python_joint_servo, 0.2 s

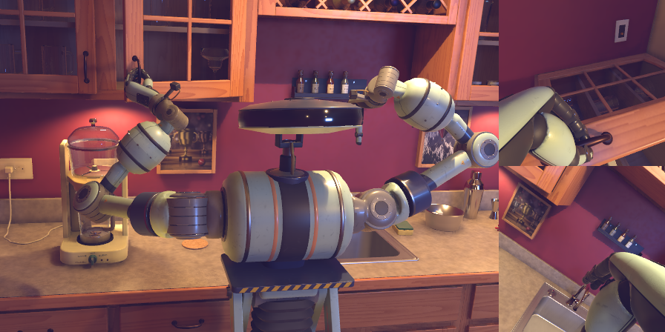R joints 155 69 -79 132 -73 103 -114, 304 -261 1442, 30 0 -96, 96 0 30, 96, tips 15 -12 123, 21 106 124, 4 106 125, -13 107 122. L joints 74 45 -31 127 -18 -96 144, 523 339 1574, 88 -3 48, -3 -100 -2, 0, tips 16 -41 123, 21 -53 125, 5 -49 123, -12 -49 122. Torso joints 499. Camera -1094 326 1709, 95 -20 -25, -19 -98 4
right.servo_j([2.708, 1.199, -1.378, 2.302, -1.280, 1.794, -1.998])
right.gripper.move(0.096)
right.move_thumb(0.015, -0.012, 0.123)
right.move_index(0.021, 0.106, 0.124)
right.move_middle(0.004, 0.106, 0.125)
right.move_ring(-0.013, 0.107, 0.122)
left.servo_j([1.293, 0.777, -0.539, 2.225, -0.310, -1.675, 2.511])
left.gripper.move(0.000)
left.move_thumb(0.016, -0.041, 0.123)
left.move_index(0.021, -0.053, 0.125)
left.move_middle(0.005, -0.049, 0.123)
left.move_ring(-0.012, -0.049, 0.122)
torso.move(0.499)

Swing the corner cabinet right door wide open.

right.servo_j([2.710, 1.195, -1.377, 2.303, -1.278, 1.795, -1.995])
left.servo_j([1.287, 0.785, -0.532, 2.227, -0.306, -1.670, 2.514])
left.move_thumb(0.016, -0.040, 0.123)
left.move_index(0.021, -0.054, 0.124)
left.move_middle(0.005, -0.050, 0.123)
